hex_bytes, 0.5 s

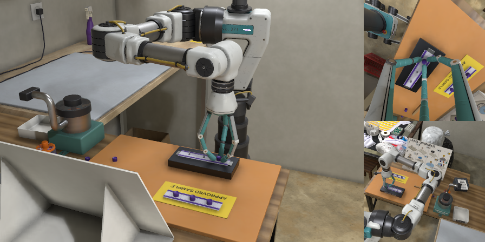R 106 574 986, 0 100 0, -35 0 -94, 17, tips 0 -15 199, 13 7 199, -13 7 199. Camera 628, 0 42 91, 100 0 0

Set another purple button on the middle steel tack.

5A787062480380381BE1F8007ED80181880E8027EF811804
